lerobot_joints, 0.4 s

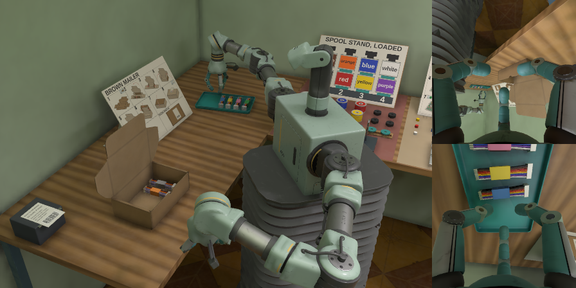R joints 89 102 -82 45 -134 117 53, 118 -830 882, 0 0 -100, 86 51 0, 40, tips 0 -28 146, 24 14 147, -24 14 146. L joints 91 64 -77 110 -88 92 48, 436 220 971, -1 -57 -82, 87 40 -29, 45, tips 0 31 133, 27 -15 132, -26 -15 133. Torso joints 266. Base. Camera 607 1079 1817, -20 -82 -54, -97 25 -1
{"right_j1.pos": 88.8, "right_j2.pos": 102.3, "right_j3.pos": -81.6, "right_j4.pos": 45.1, "right_j5.pos": -134.2, "right_j6.pos": 117.3, "right_j7.pos": 52.5, "right_grip.pos": 28, "right_thumb_x.pos": 0.0, "right_thumb_y.pos": -28.1, "right_thumb_z.pos": 146.4, "right_index_x.pos": 24.4, "right_index_y.pos": 14.2, "right_index_z.pos": 147.0, "right_middle_x.pos": -24.5, "right_middle_y.pos": 14.2, "right_middle_z.pos": 146.4, "left_j1.pos": 91.0, "left_j2.pos": 64.0, "left_j3.pos": -77.2, "left_j4.pos": 109.7, "left_j5.pos": -88.1, "left_j6.pos": 92.2, "left_j7.pos": 48.3, "left_grip.pos": 32, "left_thumb_x.pos": 0.0, "left_thumb_y.pos": 30.5, "left_thumb_z.pos": 132.9, "left_index_x.pos": 26.6, "left_index_y.pos": -15.1, "left_index_z.pos": 132.3, "left_middle_x.pos": -26.3, "left_middle_y.pos": -15.0, "left_middle_z.pos": 132.5, "t1.pos": 266.1, "forward.pos": 0.0, "left.pos": 0.0, "turn_left.pos": 0.0}

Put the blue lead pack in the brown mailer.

{"right_j1.pos": 91.4, "right_j2.pos": 106.0, "right_j3.pos": -87.1, "right_j4.pos": 51.0, "right_j5.pos": -130.5, "right_j6.pos": 114.0, "right_j7.pos": 53.5, "right_grip.pos": 28, "right_thumb_x.pos": 0.0, "right_thumb_y.pos": -27.8, "right_thumb_z.pos": 146.7, "right_index_x.pos": 24.7, "right_index_y.pos": 14.5, "right_index_z.pos": 147.1, "right_middle_x.pos": -25.0, "right_middle_y.pos": 14.7, "right_middle_z.pos": 146.3, "left_j1.pos": 91.0, "left_j2.pos": 64.1, "left_j3.pos": -77.1, "left_j4.pos": 109.8, "left_j5.pos": -88.1, "left_j6.pos": 92.2, "left_j7.pos": 48.4, "left_grip.pos": 32, "left_thumb_x.pos": 0.0, "left_thumb_y.pos": 31.3, "left_thumb_z.pos": 133.0, "left_index_x.pos": 26.4, "left_index_y.pos": -14.9, "left_index_z.pos": 132.2, "left_middle_x.pos": -26.9, "left_middle_y.pos": -15.2, "left_middle_z.pos": 132.0, "t1.pos": 266.1, "forward.pos": 0.0, "left.pos": 0.0, "turn_left.pos": 0.0}
